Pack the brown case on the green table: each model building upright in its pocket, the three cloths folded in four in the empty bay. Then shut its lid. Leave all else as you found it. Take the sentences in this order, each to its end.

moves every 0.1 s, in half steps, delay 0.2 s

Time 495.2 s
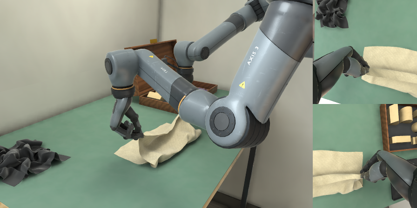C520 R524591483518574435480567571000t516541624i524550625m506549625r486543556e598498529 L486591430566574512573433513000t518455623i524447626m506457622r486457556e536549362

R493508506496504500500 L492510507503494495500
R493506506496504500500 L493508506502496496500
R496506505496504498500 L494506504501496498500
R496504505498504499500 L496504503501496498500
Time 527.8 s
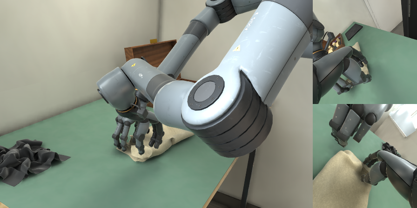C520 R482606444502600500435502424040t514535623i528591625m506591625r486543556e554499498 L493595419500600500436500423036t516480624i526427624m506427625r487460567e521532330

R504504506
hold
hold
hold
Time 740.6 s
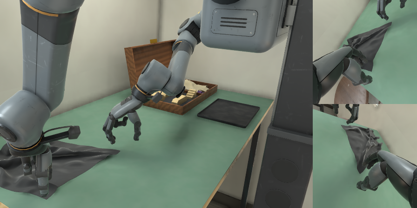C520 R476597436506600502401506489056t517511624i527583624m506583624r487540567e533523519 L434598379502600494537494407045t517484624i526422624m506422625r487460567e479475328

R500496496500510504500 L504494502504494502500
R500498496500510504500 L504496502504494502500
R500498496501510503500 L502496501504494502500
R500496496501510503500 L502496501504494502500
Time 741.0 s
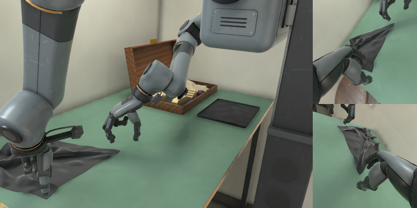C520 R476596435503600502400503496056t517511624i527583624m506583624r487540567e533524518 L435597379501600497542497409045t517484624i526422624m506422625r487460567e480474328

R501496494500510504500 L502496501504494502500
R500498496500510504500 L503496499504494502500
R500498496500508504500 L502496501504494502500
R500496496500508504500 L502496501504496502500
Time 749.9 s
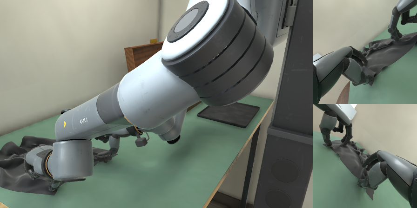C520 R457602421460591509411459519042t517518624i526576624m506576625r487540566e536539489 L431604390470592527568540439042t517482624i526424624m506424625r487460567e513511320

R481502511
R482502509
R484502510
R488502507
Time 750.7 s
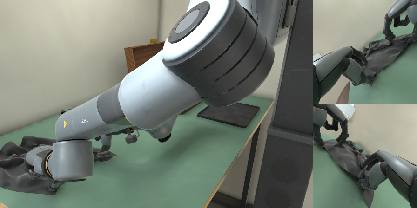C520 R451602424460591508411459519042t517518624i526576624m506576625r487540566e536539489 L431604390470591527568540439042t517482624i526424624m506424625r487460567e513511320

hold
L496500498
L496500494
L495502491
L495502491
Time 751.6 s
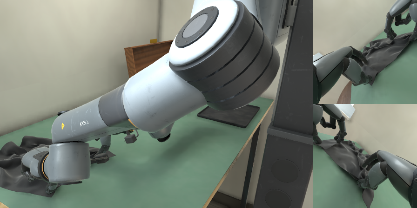C520 R450602424460591508411459519042t517517624i526576624m506576625r487540566e536539489 L429604388470592527568540439042t517483623i526424624m506424625r487460567e515512321

hold
hold
R502498501500500500500t500505500i500496500m500494500 L497492501498502499500t500496500i500504500m500505500
R507490499499500497500 L497484501496506498500t500495500
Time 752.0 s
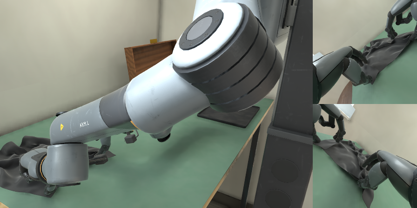C520 R450602424460591508411459519042t517517624i526576624m506576625r487540566e536539489 L429604387470592527568540439042t517483623i526424624m506424625r487460567e516513321

R513482495499498497500i500496500m500494500 L499480502495508496500i500504500m500505500
R518476495500496496500t500504500i500496500m500496500 L504480500494510495500t500496500i500504500m500505500
R518480500500494491500t500504500i500496500 L505486498492514494500t500496500i500504500m500504500
R518488504499494488500t500504500i500496500 L505494498490516493500t500496500i500504500
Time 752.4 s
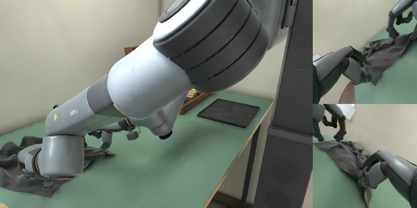C520 R452600423462592508410461518033t517522624i526572624m506570625r487540566e537539491 L429601387473593526566537435033t517478624i526428624m506429625r487460567e511507319

R517494506499492488500i500499500m500497499 L503498499490516493500t500498500i500501500r500500499
R514498507500490487500t500509498i500496499m500494498r500500498 L504500500490516493500t501491498i500504499m500505498r500500498
R514500509498490486500t500501500i500499500m500498500r500500501 L505500498490516493500t500499500i500500501m500501500r500500499
R514500509498490486500m500502500r500500501 L505498498490516493500t500493498i500503499m500503499r500500499
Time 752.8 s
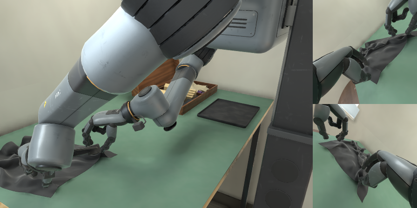C520 R456597424469595505406469513025t517526624i525568624m506566624r487540566e538539496 L430600386481596522560529425026t517475624i525432624m506433624r487460567e503499318

R515502509500492487500r500500501 L505498498490516493500t499503501i500499501m500498501r500500501
R515500509500492487500m500502500 L505498498490516493500
R514500507498490486500e495488524 L505500498490516493500
R512500508498490486500 L505500498490516493500
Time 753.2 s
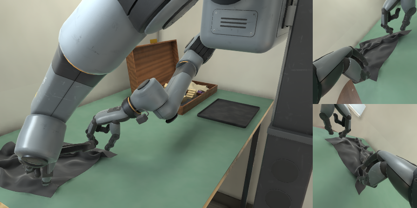C520 R460598426479598503403479506024t517527624i525567624m506567624r487540567e538538501 L431599386488598516551520417020t517471623i525433624m506435624r487460566e496493320

R514500509500490487500 L505498498490516493500
R514500509500490487500 L505498498489516495500e469478514
R513500506499492488500 L504498500489514495500
R511500505498494490500 L503498499492512494500
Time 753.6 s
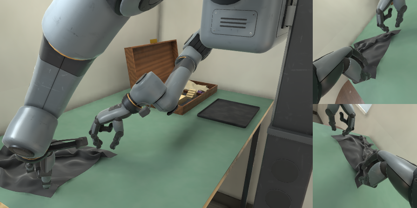C520 R463598428489599501401489499024t517527624i525567624m506567624r487540567e538535506 L433599385494599510542511410024t516473624i525433625m506433624r487460567e491489321

R508500506500494491500 L503500499494510495500
R507500503501496494500 L503500499495506497500
hold
hold
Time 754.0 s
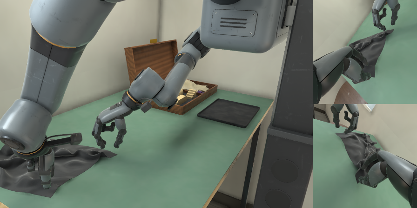C520 R466598429496600500400496494024t517527624i525567624m506567624r487540567e537534509 L433599385498600504534504406024t516473624i525433625m506433624r487460567e486486324

hold
R499502502 L500502500
R499504502500498500500 L500502500500498500500
R500504500 L499504502500496500500
R497506501500496500500 L499506502502494501500
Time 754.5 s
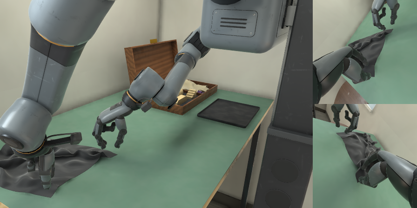C520 R466598429496600500400496493024t517527624i525567624m506567624r487540567e537534509 L434599385498600503534503406024t516473624i525433625m506433624r487460567e485485324

R498506499 L499508502503492499500
R498506499499496502500 L499506502500492500500
R498508499 L499506502500494500500
R499508502500496500500 L499506502502494501500
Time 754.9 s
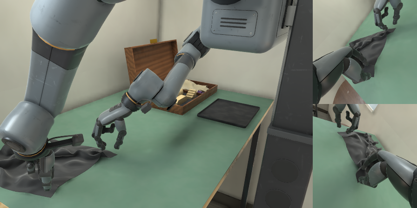C520 R465600429496600500400496491024t517527624i525567624m506567624r487540567e537534509 L433601385499600504539504408024t516473624i525433625m506433624r487460567e485486324

R499508502500496500500 L499508502500492500500
R497508501 L498508504500492500500
R497508501499498502500 L496508503500494500500
R498506499499496502500 L500508500500494500500
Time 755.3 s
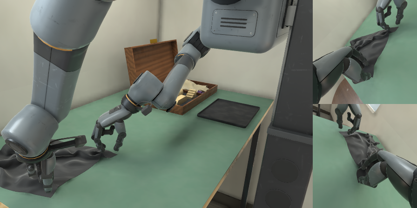C520 R465601429496600500401496488024t517527624i525567624m506567624r487540567e537534509 L433602386498600504543505410024t516473624i525433625m506433624r487460567e483485325

R497506501500496500500 L499506502502494501500e477486516
R497506501500496500500 L499506502502494501500e474486517
R499506502 L498504499500494500500e480490510
R500504500 L501504498
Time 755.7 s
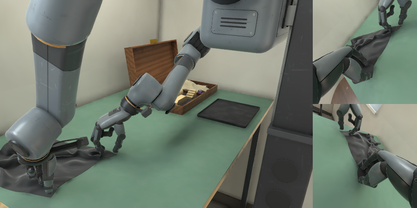C520 R464603429495600499401495486024t517527624i525567624m506567624r487540567e537534509 L433604386498600505548505412024t516473624i525433625m506433624r487460567e480484328

hold
hold
hold
hold
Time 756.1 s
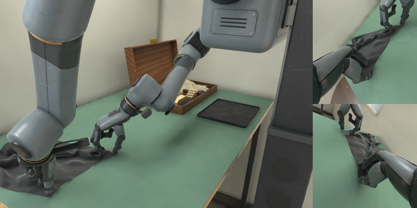C520 R464604429495600499401495485024t517527624i525567624m506567624r487540567e537534509 L432605386498600505549505413024t516473624i525433625m506433624r487460567e477483329

hold
R500502500 L500502500
R500504500 L500504500
R500506500 L500504500
R500506500 L500504500
R500506500 L500504500
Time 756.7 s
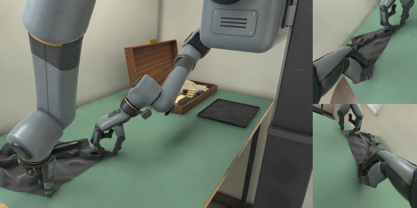C520 R464604429495600499401495485024t517527624i525567624m506567624r487540567e537534509 L432605386498600505549505413024t516473624i525433625m506433624r487460567e477483330

R500506500 L499504502
R500506500 L499504502
L499506502
L500506500
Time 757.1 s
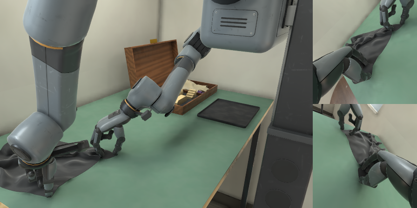C520 R464605429495600499401495485024t517527624i525567624m506567624r487540567e537534508 L432606386498600505549505413024t516473624i525433625m506433624r487460567e477484330

L500506500
hold
Lt501500500
hold
Rt501499500
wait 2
R499506502
R499506502501500498500t501499501 L502504501498500499500
R499506502502500496500 L501504503496500498500
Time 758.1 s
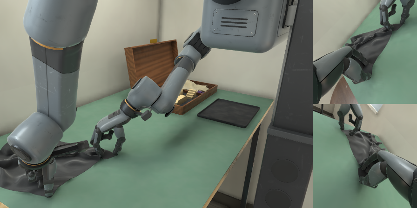C520 R464605429495600499401495485024t517527623i525567624m506567624r487540567e537534508 L432606386498600505549505413024t517473623i525433625m506433624r487460567e477484330

R499506502500500496500 L499504502495500497500
L499504502
hold
L501504498i500499500
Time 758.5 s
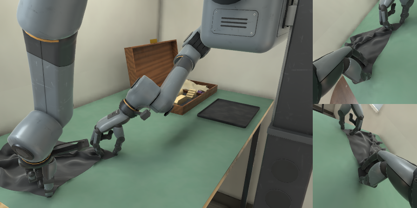C520 R464605429497600499401497484024t517527624i525567624m506567624r487540567e537534508 L432606386499600502549503413024t517473623i525433625m506433624r487460567e473482333

hold
L501504498498500499500
Rt501498500
Li500499500
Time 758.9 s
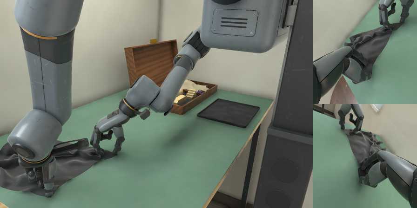C520 R464605429498600499401498484024t517527624i525567624m506567624r487540567e537534508 L432606386499600502550502413023t517473623i525433625m506433624r487460567e473481333

Rt500498500 Lm500499500
hold
Rt500504500i500496500m500496500 Lt500495500i500504500m500505500
R504506502 L502506496m500504500
R505506503i500496500m500496500 L503506495m500505500
R505506503t500502500m500499500 L504506491t500496499m500502499
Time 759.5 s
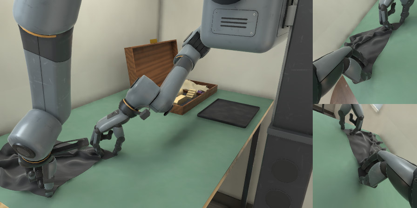C520 R464605429498600499401498484023t517527623i525567624m506566624r487540567e537534508 L432606386499600501550502413023t517473624i525433625m506434624r487460567e472481334

R504506502t501509498i500496499m500496499r500500499 L504506491t501486496i499508498m500507498r500500498
R505506503t502519494i499491497m500491496r500500497 L505506489t502478492i499513496m500510496r500500497
Rt503524491i499488496m500489495 Lr500500497
Rt502517494m500492497r500500497 Lt501491497i499507498r500500497
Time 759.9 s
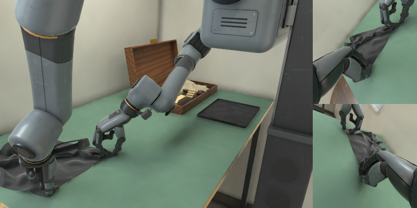C520 R465605429498600499401498484014t517531623i525562624m506562624r487540567e537534508 L433606386499600501550502413011t517465622i525436625m506439624r487460566e473481333

Rt500505498i500496499m500497500r500500497 Lt500500501i500503500m500500501r500500497
Rt499486505i500505502m500508504r500500503 Lt500504502i500501500m500499501r500500497
R500500500i501506503 L500500500m500499501r500500497
Ri501507503 Lt500502501i500502500r500500497
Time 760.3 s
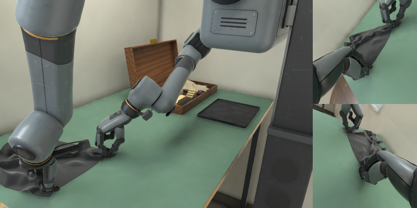C520 R466606429497600499401497485000t518546619i524556622m506553621r487540563e538534509 L433607385499600501549502413000t518453619i524443623m506446621r487460562e473481333

Rt499493502i501506502 Lm500500501
Rt499494501i501506501 Lr500499498
Ri501506501 Lm500501500
Rt499494501 Lt500502501r500499499
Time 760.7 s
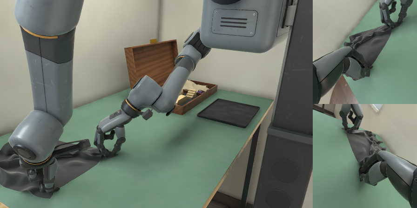C520 R466605429497600499401497485009t517535623i525560625m506561624r487540567e538534509 L433607385499600501550501413000t518456620i524444623m506445623r487460559e473481333

Lt500503501i500500501m500499500r500499499
Lt500505502i500499500m500498501r500499501
R500506500501500498500t500495501i500503501 L498504499502500501500t500505502i500499500r500500502
L498506499i500498500r500501504
R499508502501500498500 L501506498t500503501m500499501r500501504
Li500498501
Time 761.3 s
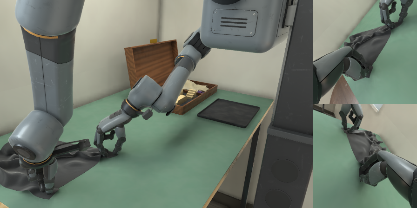C520 R466605429498600499401498485012t517533623i525562625m506561624r487540567e538534509 L433607385499600502549502413000t517460622i524444623m506444624r487458558e474482332

Rt500496502i500502501 Lr500500503
hold
Lr500501502
hold
R500508500501502498500 Lr500500501
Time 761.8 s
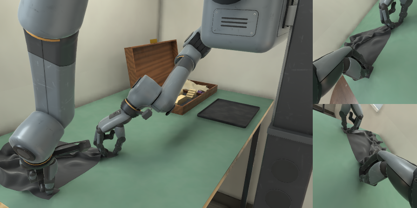C520 R466605429498600499401498484013t517532624i525562625m506561624r487540567e537534509 L433607385498600502549503413000t517461622i524444624m506444624r487459564e474482332

Lr500500501
Ri500501500
Rt500504500i500495500m500497500 Lt500499500i500499501m500501500
R504508502t500507499i499493499m500496500 Lt501491497i500504499m500504498r500500499
Rt500508499i499493499m500495500 Lt502481493i499509497m500509496r500500497
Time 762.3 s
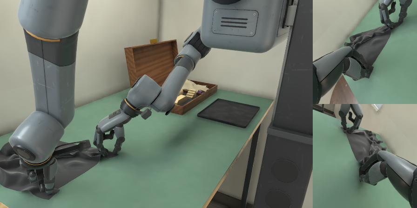C520 R466605429499600499401499485013t517532624i525562625m506561624r487540567e537534508 L433607385498600502549503413000t517461622i524444624m506444624r487460565e474482332

R505508503t500508499i500497499m500495500 Lt503477489i499511495m500511494
Ri500498499m500495500 L500506496t502482491r500500497
R505506503t500505500m500495500 Li499511495r500500497
R505508503t500504500m500495500 L502506496500500500500m500507497
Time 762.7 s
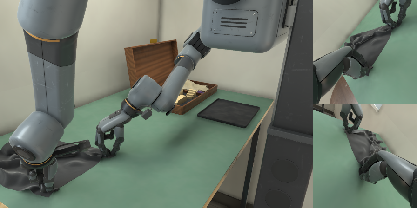C520 R466605429498600499401498485002t516539624i525558625m506556624r487540567e538534509 L433607386499600502549503413000t518453620i524445623m506449622r487460563e474482332

Rt500505500m500495500 Lr500500497
R504508502m500499499
Rt502514495i499491498m500494497r500500498 Lt503484492r500499498
Rt503523489i499486495m500489493r500500497 L500508496m500507496
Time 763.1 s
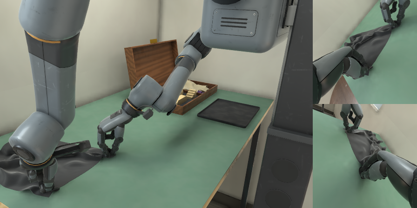C520 R466605429498600499401498485000t517543624i525559625m506551625r487540567e538534509 L433607385498600503549503413000t517452620i524445623m506450622r487460560e475482332

R501506503t504528485i499484494m500486492 Lr500499499
Rt504525487r500500497 Li499512495r500499499
Rr500500497 Lr500499499
Rt504524488r500500497 Lr500499499
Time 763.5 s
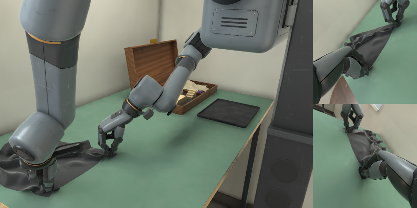C520 R467605429498600499401498485000t517549622i524556625m506550624r487540564e538534509 L433607385498600503549503413000t517452620i524445623m506450622r487459558e475483331

Rr500500497
Rr500500497
hold
Rr500501498
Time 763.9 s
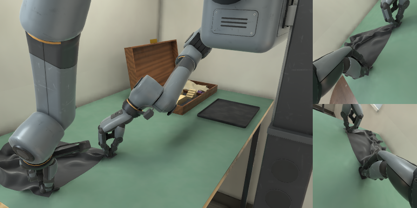C520 R467605429498600499401498485000t517549622i524556625m506549624r487540560e538534509 L433607385498600503549503413000t517452620i524445623m506450622r486457556e475483331

L502506496
R499500502r500501499 L502502496
R499494502r500501499 L500496496
R500486500r500501499 L499486497i499513495
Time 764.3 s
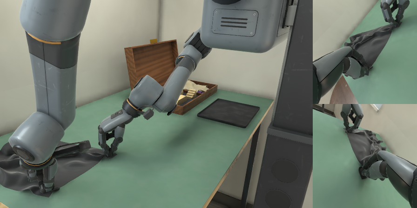C520 R467605429498600499401498485000t517549622i524556625m506549624r487541558e538534509 L433607385498600503549503413000t517452620i524444624m506450622r486457556e475483331

R500478500r500501499 L500478500
R500476500 L502476501t503484492
R500478500 L499476502
R500484500t501506497i499494498m500496498 L501484503
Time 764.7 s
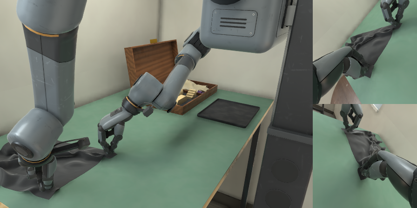C520 R467603429499600500401499485000t517549622i524556625m506549624r486542557e538534510 L433604385499600502550503413000t517452620i524445624m506450622r486457556e475480331

R500492500t500501498i500496499m500498499r500501498
R500498500t500498499i500498499m500501500
Rt500497500i500499500m500501501r500500501 L500500500
Rt500499499m500501500r500498504 Lt502488495i499510496m500505498r500499498
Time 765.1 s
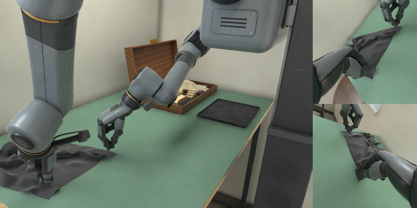C520 R467599430499600500401499485000t517547623i524556625m506549624r486543556e538533511 L433601385499600502550503413000t517452620i524445624m506450622r486457556e475476331

Rr500498505 Lt501496498i500506498m500501500
Rt500499499i500500499m500502500 L500498500t500499499i500504499m500499500
Rt499492501i500505500m500508502r500499504 L501492503500504500500t500508501i500497501m500493502r500502503
R502498501501498498500t499482502i501512501m500514502r500499505 L499484506500508500500t499519502i501488501m500486502r500503507
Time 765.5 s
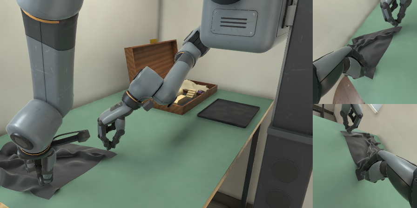C520 R467599430499600500401499485000t518544622i524556625m506550624r487542558e538533511 L433601385499600502549503413000t517452620i524444624m506450622r486457555e475476331

Rt499479501i501514500m500517501r500500506e499498502 L500478509500508500500t499524503i501487501m500486502r500503510e518498486
R502496501501498498500m500514500r500500505e498500499 L498474508502510501500i501488500m500486501r500501508e527502480
R504496502501496498500e497494505 L500466509500514500500t500509501r500500506e531502477
R504496502499494497500t500498500i500501500 L499456513500518500500e526494483
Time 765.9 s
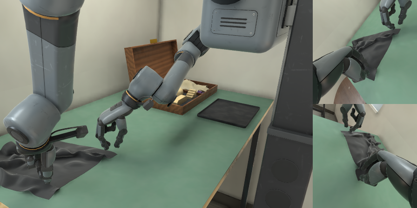C520 R467599430500600500401500484018t517530623i525566625m506563626r487540564e537533511 L433598386499600502545503411016t516469622i525435625m506438624r487460561e477475330

R505498503500494496500 L497450516502520501500r500500501e515486492
R505496503502496496500m500500499 L495448520502522501500
R504494502502496496500t500501501m500499499 L492452527500520500500t500499500
R504496502500494496500 L487462532500516500500i500501500m500501500
